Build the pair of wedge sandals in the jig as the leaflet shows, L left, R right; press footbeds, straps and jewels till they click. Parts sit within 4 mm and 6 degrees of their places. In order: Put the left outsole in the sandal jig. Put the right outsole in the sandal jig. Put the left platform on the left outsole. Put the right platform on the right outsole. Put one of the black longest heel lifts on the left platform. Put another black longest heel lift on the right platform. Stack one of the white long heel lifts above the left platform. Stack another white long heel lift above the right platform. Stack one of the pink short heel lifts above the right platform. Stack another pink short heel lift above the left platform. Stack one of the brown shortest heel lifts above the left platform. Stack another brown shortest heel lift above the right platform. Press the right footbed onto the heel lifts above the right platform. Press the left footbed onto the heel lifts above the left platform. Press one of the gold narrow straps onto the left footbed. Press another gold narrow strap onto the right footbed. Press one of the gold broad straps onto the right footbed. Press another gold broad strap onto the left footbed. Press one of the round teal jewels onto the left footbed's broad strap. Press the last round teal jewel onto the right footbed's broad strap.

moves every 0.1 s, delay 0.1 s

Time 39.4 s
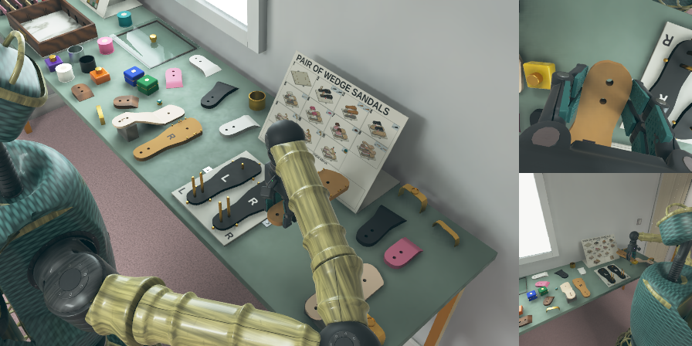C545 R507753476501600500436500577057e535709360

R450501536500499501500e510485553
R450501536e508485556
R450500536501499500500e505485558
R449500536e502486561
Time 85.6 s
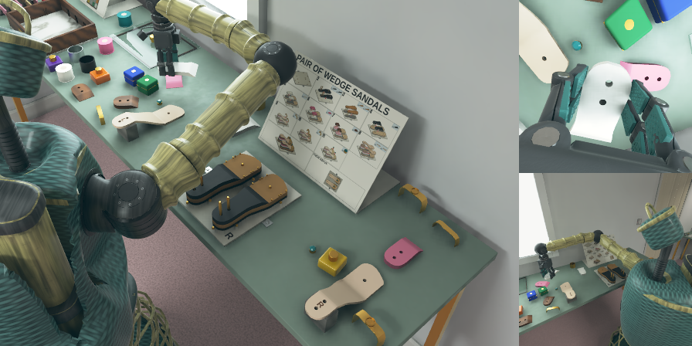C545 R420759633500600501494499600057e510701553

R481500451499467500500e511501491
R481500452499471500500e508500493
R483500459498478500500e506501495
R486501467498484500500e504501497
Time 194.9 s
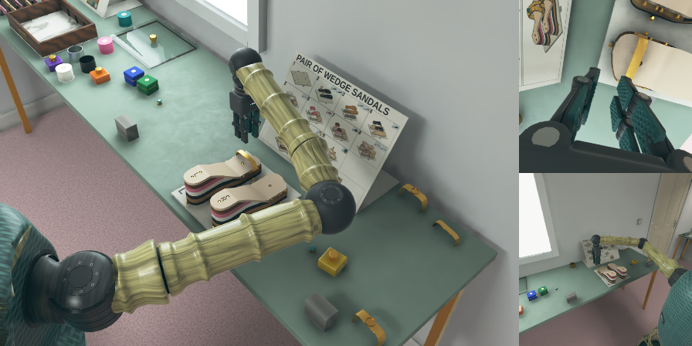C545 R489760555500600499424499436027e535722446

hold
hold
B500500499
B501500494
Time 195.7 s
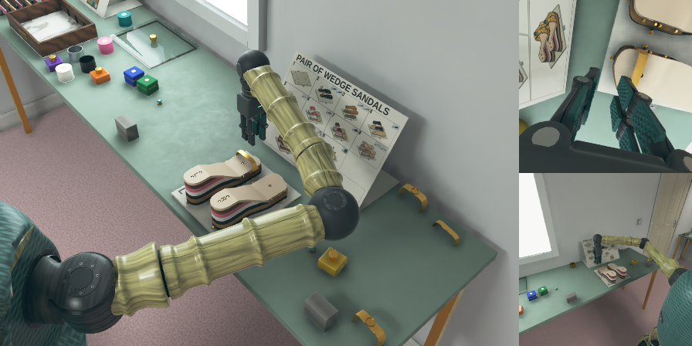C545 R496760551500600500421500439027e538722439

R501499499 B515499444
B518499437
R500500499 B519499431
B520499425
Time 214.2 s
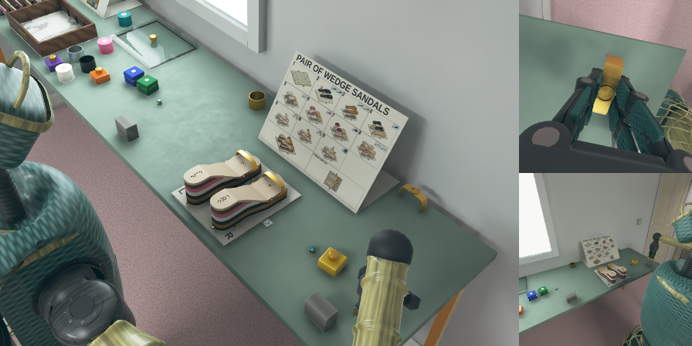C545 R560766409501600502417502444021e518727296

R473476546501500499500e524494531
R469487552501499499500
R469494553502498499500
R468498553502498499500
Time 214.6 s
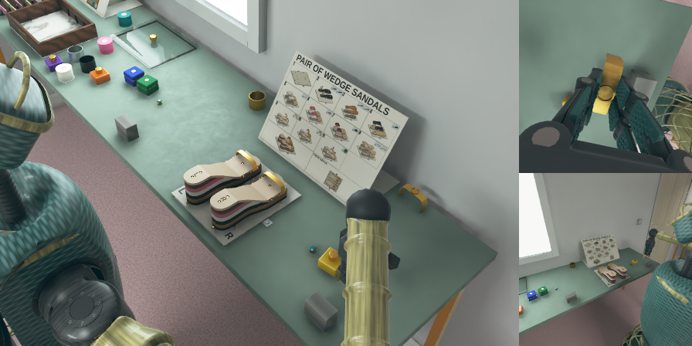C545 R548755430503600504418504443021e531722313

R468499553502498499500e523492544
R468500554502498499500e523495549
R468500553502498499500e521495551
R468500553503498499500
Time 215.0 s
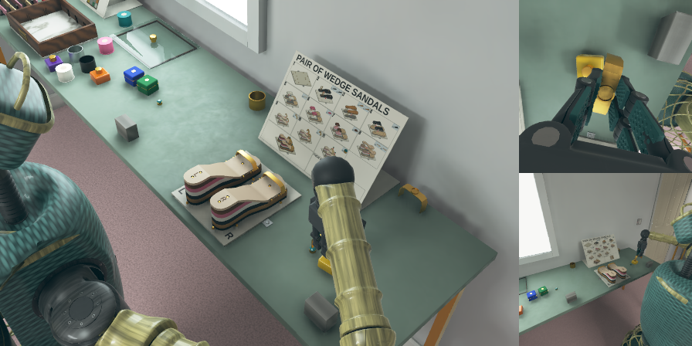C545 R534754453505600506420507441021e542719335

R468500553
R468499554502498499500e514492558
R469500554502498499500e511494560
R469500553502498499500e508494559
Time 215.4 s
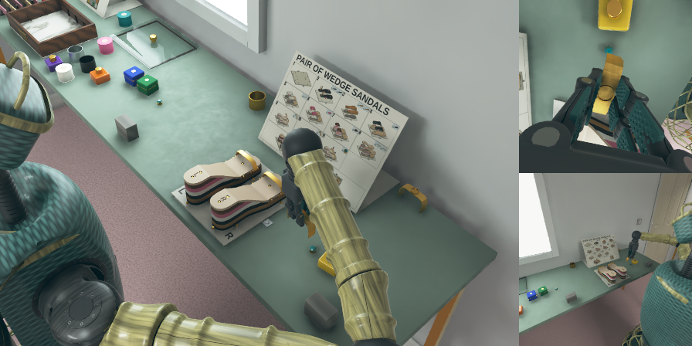C545 R522754474506599509421510439021e547716353

R468499553503498499500e505494559
R469500552503498499500e502495557
R472502548502499499500e499494554
R477507539502500499500e498498543
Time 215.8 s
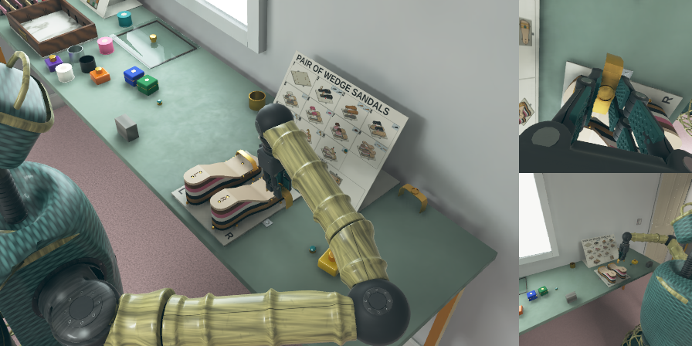C545 R509754497507599511423513437021e550713380

R483511529502500499500e498503531
R491513516503500499500e499507516
R497513506
R499508501502500499500
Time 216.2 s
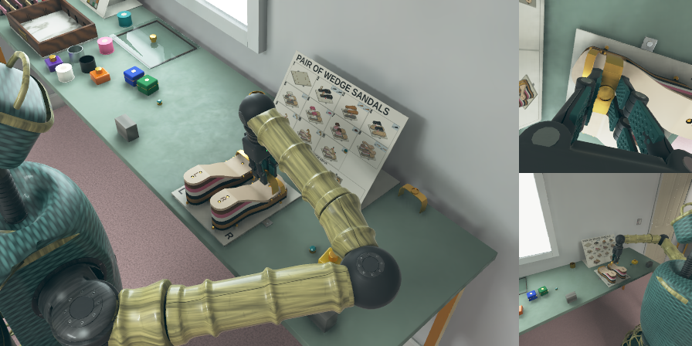C545 R501759511509599514424515437021e549713395

R500502500
R500500500
hold
hold
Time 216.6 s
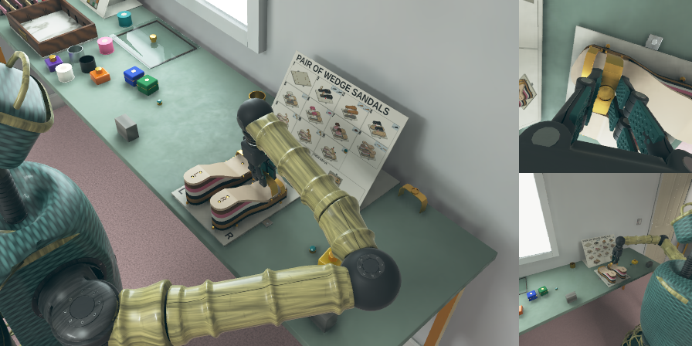C545 R501761511509598515424517437021e549714395

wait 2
R501500499
hold
R500500500
hold
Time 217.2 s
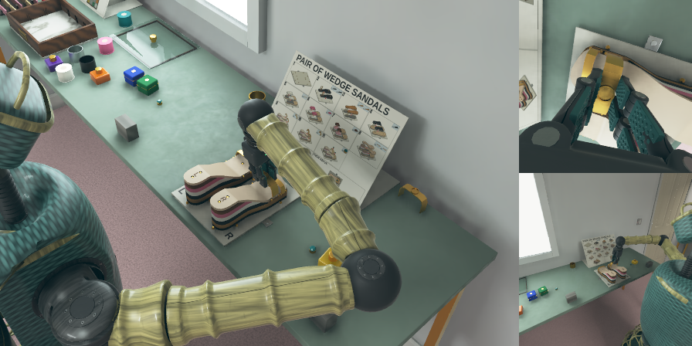C545 R501761511509598515424517437021e549714394

hold
R500502501499499500500
R500504502499499501500
R500505502
R500504501
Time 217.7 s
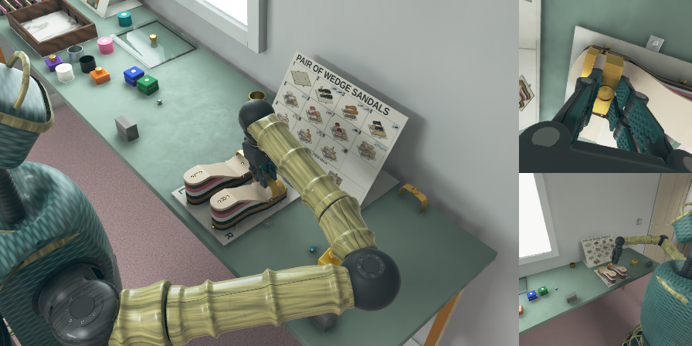C545 R501762511508599515424516437021e549715395

R498502502
R497501503500500499500
R497502503498500498500
R497503502496500497500
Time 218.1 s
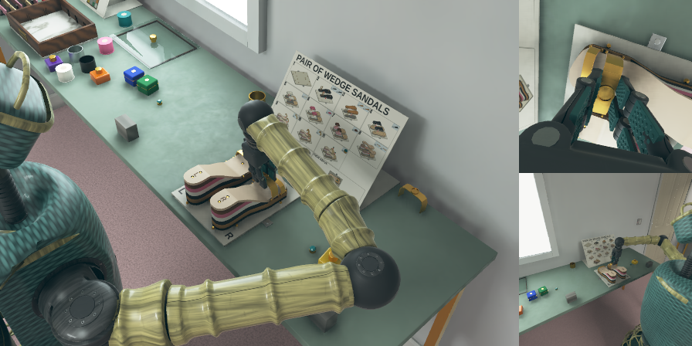C545 R501763512510599514424516437021e549715396

R497503500e498500509
R498501498499500500500e500505502
R501502499497500504500
R503502502494500508500
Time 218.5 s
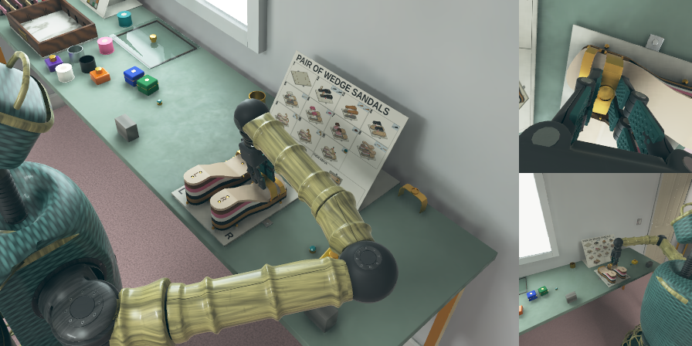C545 R500764512511599510425515436021e549715399

R502502503495500506500
hold
hold
R501502502498500502500
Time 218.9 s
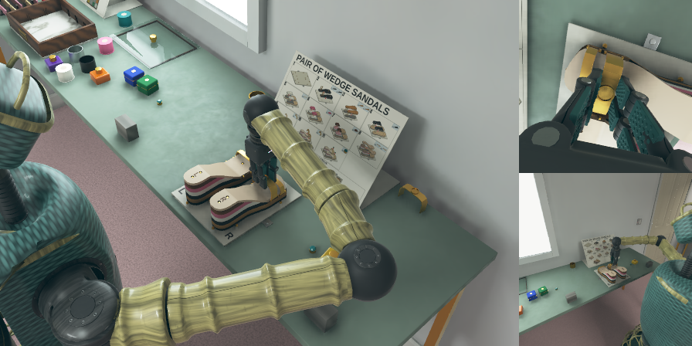C545 R501765513504600505424506436021e549716401

R502504503495500505500
R502506502
R501508501
R501510500
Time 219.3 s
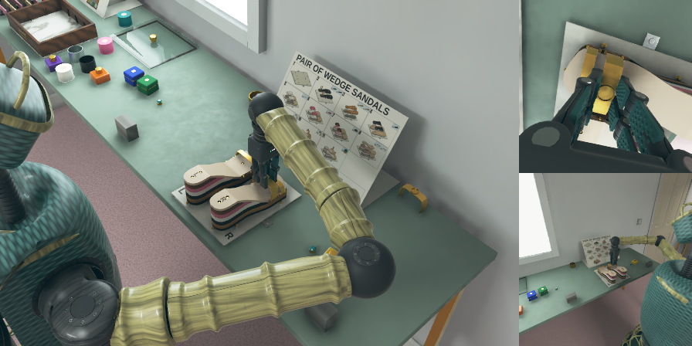C545 R502765513500600501424501435021e548716402

R501512501
R501512501
hold
hold
R501505501e500506502
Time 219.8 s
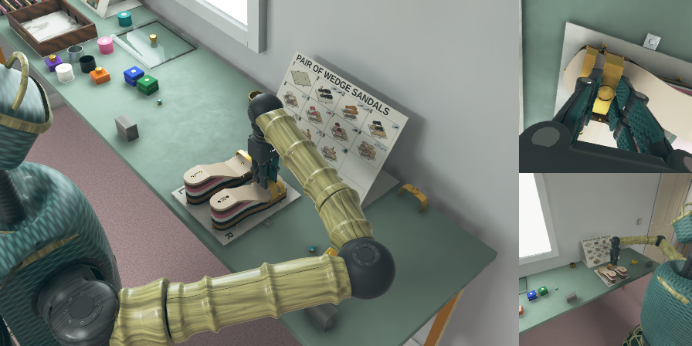C545 R502766513500600501424501435021e548716402

R501500501499500501514
R500499501
hold
hold
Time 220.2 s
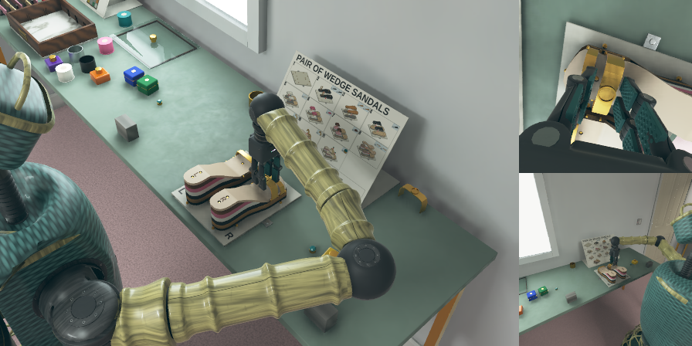C545 R502766514499600501424500435035e548717402

R501498500
R501492500
R501483499
R508471496e499487495
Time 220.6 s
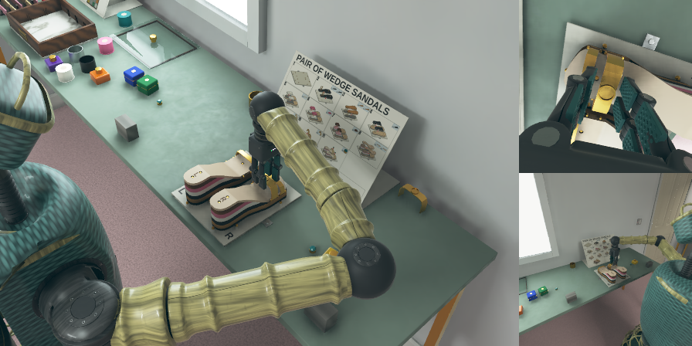C545 R502764514499600500424500435035e548716402

R518465491e500487488
R534471484e502491476
R547482478e503496468
R554491475500501499500e504503463
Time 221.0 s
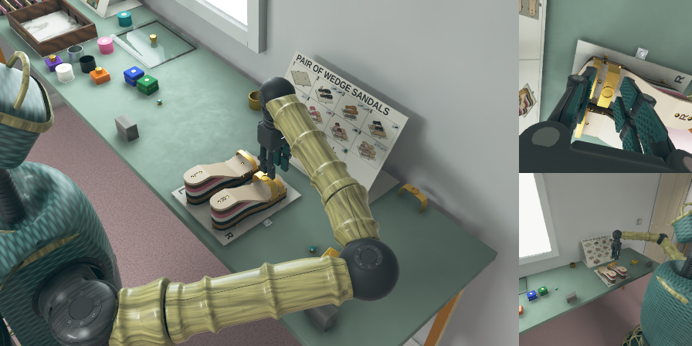C545 R513750508499600501424500435035e549710392

R555497476500501499503e503505465
R556500478499501500500e502506469
R557501481499501500500e501505474
R558501485500502499500e500502481
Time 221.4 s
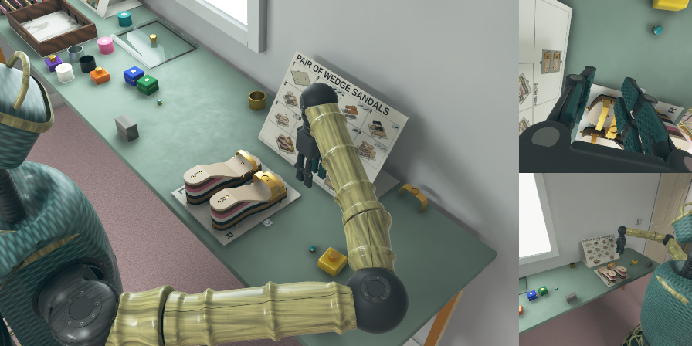C545 R535749499499600500423500436038e550712381

R558500490e500502489
R560499495500501499500e500501497
R560499500500501499500e500500505
R559500507500501499500e500499515
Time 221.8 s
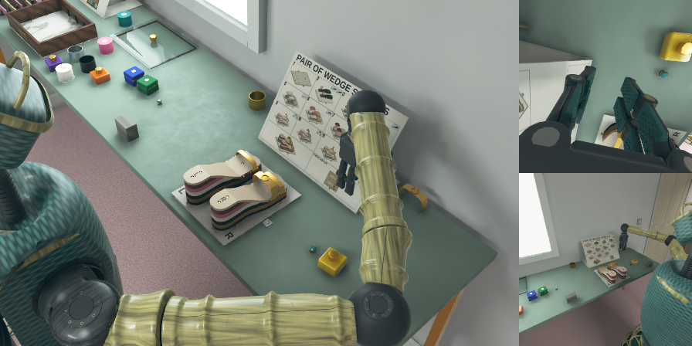C545 R561749493499600500422500438038e550713375

R558500514500501499503e500499525
R556500522500502498503e500499537
R552501527e498498543
R545507528e497500545
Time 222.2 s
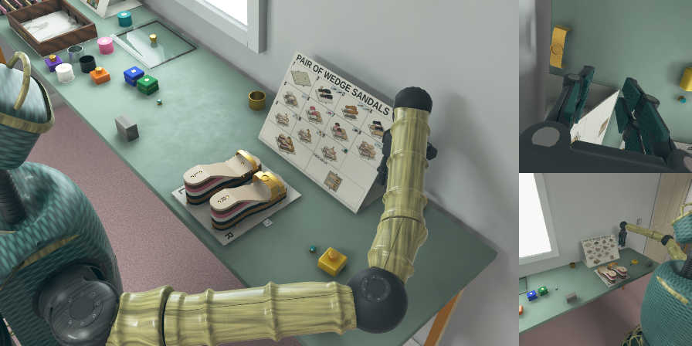C545 R587749498499600500420499439041e550713385

R536514525e496504538
R525523518e498508528
R514528512e499512514
R505525507
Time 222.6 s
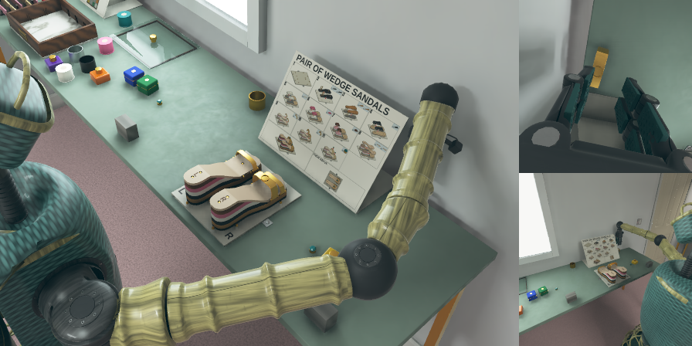C545 R604755507499600500420499440041e548715401

R501517503500500499500
R499508501
hold
hold
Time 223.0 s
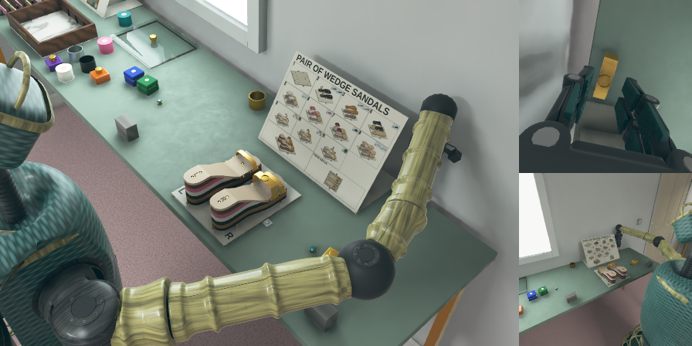C545 R606763508500600500420500440041e549718403

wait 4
R499499501
hold
hold
hold
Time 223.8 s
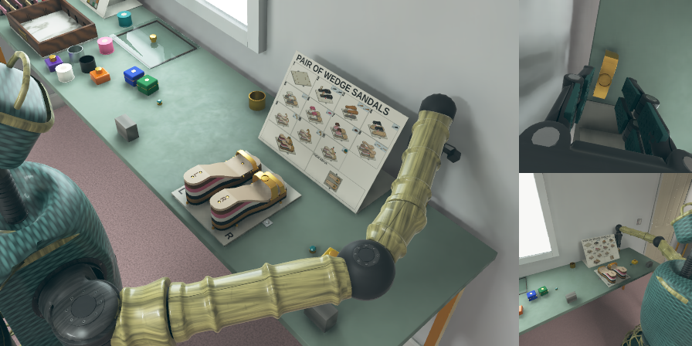C545 R605763509500600500420500440041e549718403

R500505500
R500511500500501500500
R501515500
R501516501
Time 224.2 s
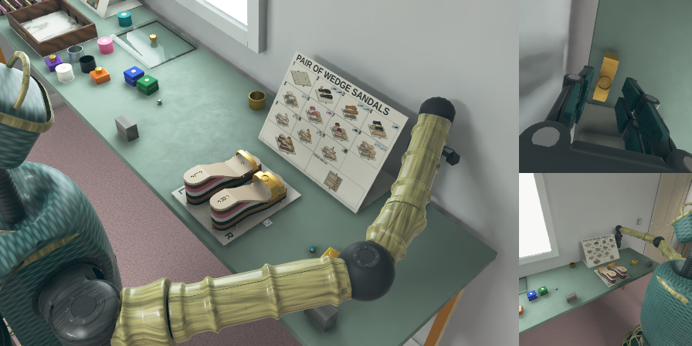C545 R606766509500600500420500440041e549719403

R500514501e501511501
R499511500e501510499
R500508500e500503498
R500506500e500503499
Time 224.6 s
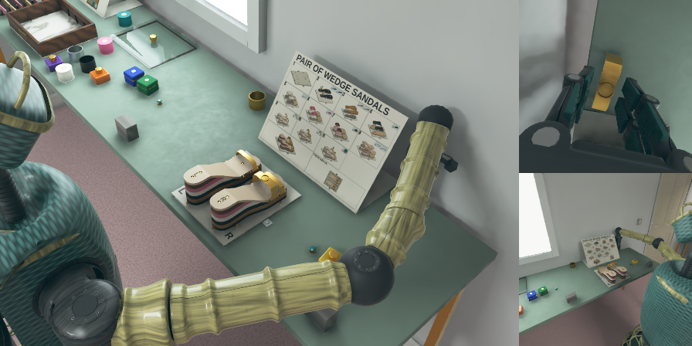C545 R606772509500600500420500440041e549723402

Re500502500
R499501500
hold
R500499500500500500488
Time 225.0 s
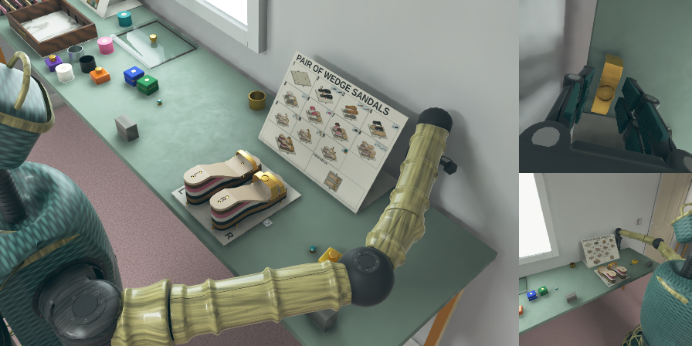C545 R606773509500600500420500440041e549723402

hold
hold
hold
R499500500500500500481
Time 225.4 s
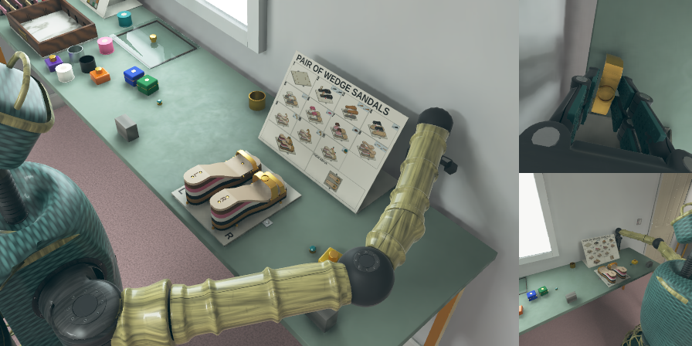C545 R606773509500600500420500440029e549723402

hold
hold
hold
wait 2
R499491500
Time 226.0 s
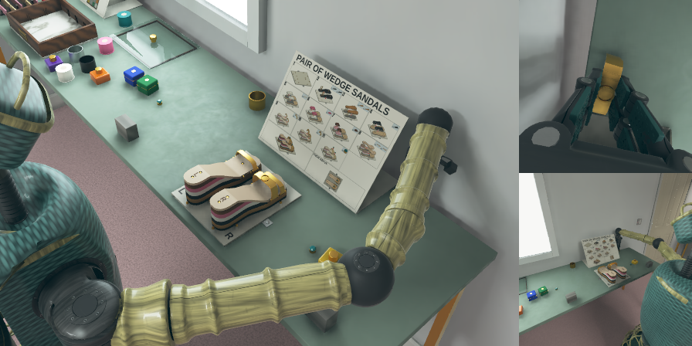C545 R606773509500600500420500440021e549723402

R499481500501500500500
R499466501e498487499
R499454500501500499500e498482501
R498446500501500499500e497476502
